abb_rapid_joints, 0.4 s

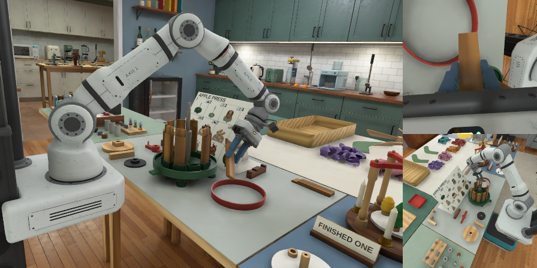R joints 20 44 86 -10 87 75, 501 -204 116, -61 4 -79, -79 1 61, 35. Torso joints 409. Base. Camera -151 -797 428, 63 73 -26, 77 -63 7
MoveAbsJ [20.2,44.1,85.7,-10.2,86.7,75.0], vmax, fine, tool0;
g_MoveTo 34.7;
Set_torso [409.4];
Set_base [0.0,0.0,0.0];

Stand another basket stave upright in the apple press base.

MoveAbsJ [13.4,42.5,81.6,0.6,86.8,47.3], vmax, fine, tool0;
g_MoveTo 24.7;
